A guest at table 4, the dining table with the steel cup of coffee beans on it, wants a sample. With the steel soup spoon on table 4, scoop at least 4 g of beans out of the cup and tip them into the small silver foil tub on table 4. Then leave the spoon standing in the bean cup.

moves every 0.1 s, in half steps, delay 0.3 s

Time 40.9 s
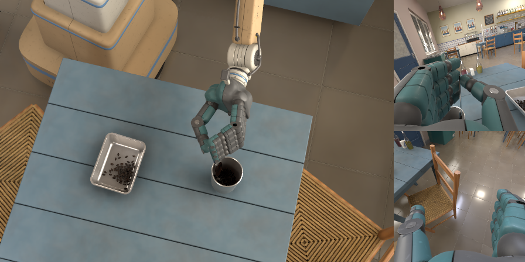C571 R305885447512560421401499484156t500404681i543593684m514593684r486593684l457593684e331861574 L532890375467496406408521532000t500514680i543491683m514491683r486491683l457491683e552847508

L494518506494498490500
L490512508492500482500
L489508507491500476500
L486510508489500472500
L489512507487500471500
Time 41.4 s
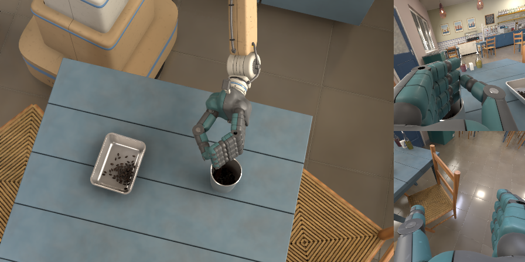C571 R305885447512560421401499484156t500404681i543593684m514593684r486593684l457593684e331861574 L532902375467496406408523531000t500514680i543491683m514491683r486491683l457491683e542854502

L491512507487500471500
L491508507487500471500
L488502509487500471500
L478492513485500470500
L472486516485500470500
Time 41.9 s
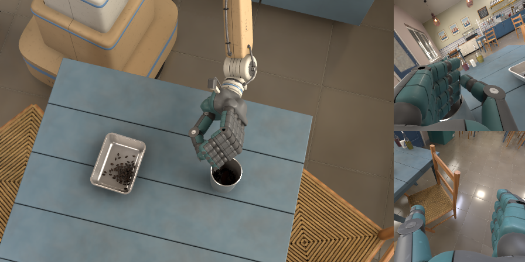C571 R305885447512560421401499484156t500404681i543593684m514593684r486593684l457593684e331861574 L529906376465495406417549528000t500514680i543491683m514491683r486491683l457491683e539856500

L472490516484500467500
L472496516484502467500
L471502513484502467500
L474508512486500469500
L477510512485500470500
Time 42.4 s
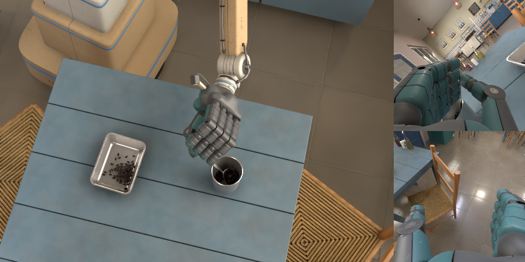C571 R305885447512560421401499484156t500404681i543593684m514593684r486593684l457593684e331861574 L522906379463492408438576519000t500514680i543491683m514491683r486491683l457492683e538858503

L478508513487502471500
L477506515488502474500
L477504515488500477500
L478508513490500478500
L479508511492500479500
